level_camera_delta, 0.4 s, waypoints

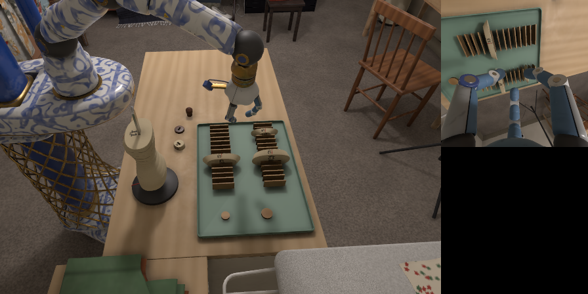R 52 584 649, -2 97 24, 56 -19 80, 38, tips 0 -27 146, 24 13 146, -23 13 147. Base. Camera 803, 0 75 66, 100 0 0

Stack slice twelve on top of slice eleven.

R582560482476446480501t500500500i501500500m500500500 B500500500
